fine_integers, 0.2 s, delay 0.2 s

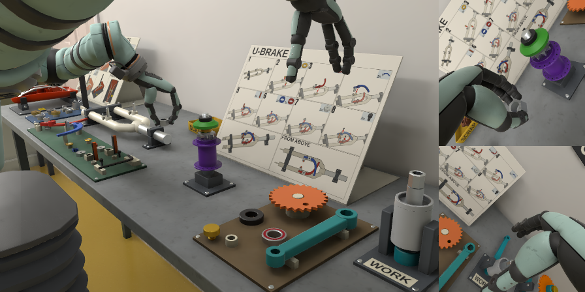R 451 -349 1112, 0 0 -100, 100 0 0, 81, tips 13 -10 103, 18 89 104, 3 90 105. L 442 73 961, 0 0 -100, -96 28 0, 17, tips 13 -25 104, 20 -54 105, 5 -55 105. Base. Camera 8 -720 1203, 56 76 -33, 80 -60 -4
45065,-34916,111189,-22201,-22203,42,8060,1261,-1034,10330,1783,8897,10428,339,8962,10529,44217,7279,96087,-18829,25096,6,1683,1290,-2529,10426,1988,-5448,10498,519,-5496,10519,0,0,0

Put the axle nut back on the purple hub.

45095,-35007,111147,-22190,-22194,26,8060,1258,-1032,10331,1785,8896,10429,337,8961,10529,47473,477,100580,-18774,25237,37,188,1297,-3075,10301,1908,-5179,10436,516,-5265,10403,-16,-9,1
